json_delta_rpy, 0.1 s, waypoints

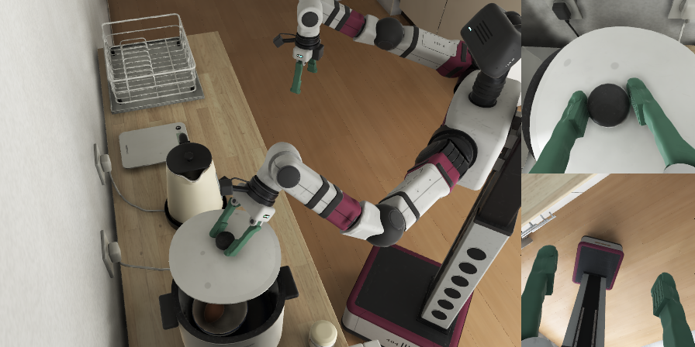R 527 38 254, 0 0 -100, 0 -100 0, 100. L 417 651 280, 30 63 -72, 91 -42 0, 41. Camera 77 1122 1126, 32 -59 -74, -87 -49 1

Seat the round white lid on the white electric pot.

{"right": {"position": {"x": -0.1, "y": -0.7, "z": 0.3}, "rotation": {"roll": 0.0, "pitch": -0.1, "yaw": 0.0}}, "left": {"position": {"x": -30.2, "y": 43.0, "z": -13.4}, "rotation": {"roll": 0.3, "pitch": 0.1, "yaw": 6.7}, "grip": 0.31}}
